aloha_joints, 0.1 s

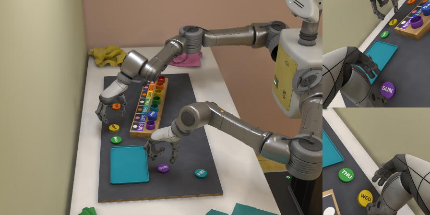R joints 91 18 -74 61 68 -60 42, 816 95 70, 0 0 -100, 91 42 0, 48, tips 13 19 134, 26 83 136, 6 83 135, -11 44 71. L joints 53 80 -45 115 77 -60 25, 644 352 70, -1 0 -100, -91 42 0, 48, tips 13 -19 134, 26 -83 136, 7 -83 135, -11 -44 72. Torso joints 558. Base. Camera 748 1506 1015, -7 -84 -54, -100 8 0
[0.916, 1.402, -0.782, 2.014, 1.346, -1.046, 0.438, 0.46, 0.013, -0.019, 0.134, 0.026, -0.083, 0.136, 0.007, -0.083, 0.135, -0.011, -0.044, 0.072, 1.587, 0.321, -1.298, 1.061, 1.189, -1.041, 0.729, 0.46, 0.013, 0.019, 0.134, 0.026, 0.083, 0.136, 0.006, 0.083, 0.135, -0.011, 0.044, 0.071, 0.558, 0.000, 0.000, 0.000]

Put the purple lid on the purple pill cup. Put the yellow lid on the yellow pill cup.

[0.896, 1.393, -0.789, 2.013, 1.323, -1.029, 0.441, 0.46, 0.013, -0.019, 0.134, 0.026, -0.083, 0.136, 0.007, -0.083, 0.135, -0.011, -0.043, 0.071, 1.571, 0.313, -1.304, 1.055, 1.176, -1.027, 0.731, 0.47, 0.013, 0.018, 0.134, 0.026, 0.083, 0.136, 0.006, 0.083, 0.135, -0.011, 0.043, 0.071, 0.558, 0.000, 0.000, 0.000]
